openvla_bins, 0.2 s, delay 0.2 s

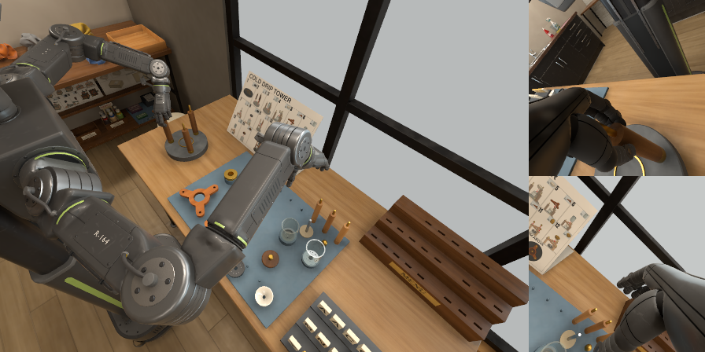R 99 -7 628, -3 62 78, 74 -51 44, 81, tips 13 -10 103, 18 89 104, 3 90 105, -11 90 102, -24 88 86. L -421 -228 1026, -3 62 78, -4 -78 62, 21, tips 15 -23 104, 20 -57 105, 5 -56 105, -8 -36 47, -18 -35 43. Base. Camera 820, 3 -62 -78

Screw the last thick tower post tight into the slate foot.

128 128 128 128 128 128 255 128 128 128 128 128 128 128 128 128 128 128 128 128 128 128 129 118 116 128 128 128 101 128 133 128 128 123 128 128 123 128 128 129 129 128 129 129 128 128 128
